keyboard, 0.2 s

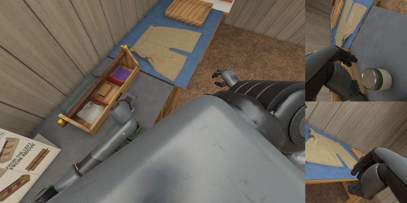R 368 590 427, -13 87 47, -26 -49 83, 20, tips 16 28 124, 25 65 125, 6 65 124, -13 40 66. L -145 650 305, -39 90 21, -46 1 -89, 96, tips 17 10 123, 29 -103 125, 6 -103 125, -13 -40 66. Base. Head -36 64. Camera 757, 0 90 44, 100 0 0

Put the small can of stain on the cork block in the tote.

L> d1 f24 w1 x12 index 0 1 -1 middle 0 -1 0
